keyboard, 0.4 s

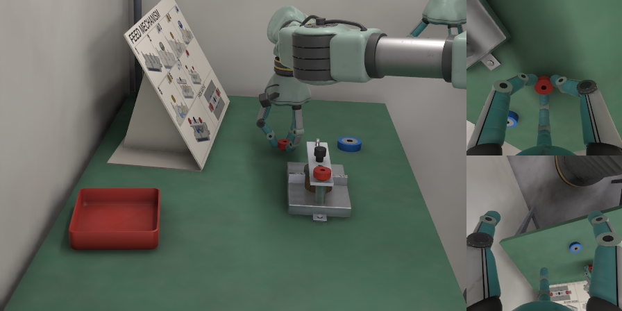R 459 432 1564, 0 100 0, -77 0 -63, 142, tips 0 -82 147, 71 41 147, -71 41 147. L 127 578 1443, 1 100 -1, -100 1 6, 23, tips 0 19 146, 18 -10 146, -17 -10 146. Base. Camera 605, 1 39 92, 100 -3 0

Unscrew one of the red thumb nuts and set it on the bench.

L> f6 w1 x15 thumb 0 5 3 index 6 -4 3 middle -7 -3 4
